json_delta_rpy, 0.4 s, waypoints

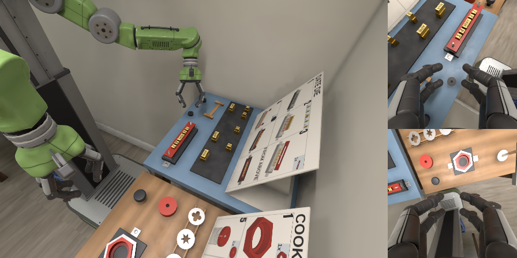R 425 -210 192, 4 3 -100, -24 -97 -4, 30, tips 18 -23 147, 18 22 146, -18 22 146, -18 -23 147. L 450 268 73, 26 -49 -83, -88 -47 0, 37, tips 18 27 147, 18 -27 147, -18 -27 146, -18 27 147. Base. Camera 726 -284 566, -29 63 -72, 90 44 2

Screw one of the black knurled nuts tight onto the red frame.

{"right": {"position": {"x": 0.1, "y": 0.0, "z": -0.1}, "index": {"index_x": 0.0, "index_y": 0.6, "index_z": 0.3}, "middle": {"middle_x": 0.0, "middle_y": 0.6, "middle_z": 0.3}, "ring": {"ring_x": 0.0, "ring_y": -0.3, "ring_z": 0.3}}, "left": {"position": {"x": 1.8, "y": -0.6, "z": -48.7}, "rotation": {"roll": -0.8, "pitch": -0.6, "yaw": 1.4}, "grip": 0.29, "thumb": {"thumb_x": 0.0, "thumb_y": 0.1, "thumb_z": 0.0}, "index": {"index_x": 0.0, "index_y": -0.1, "index_z": 0.0}, "middle": {"middle_x": 0.0, "middle_y": -0.7, "middle_z": -0.1}, "ring": {"ring_x": 0.0, "ring_y": 0.1, "ring_z": -0.1}}}
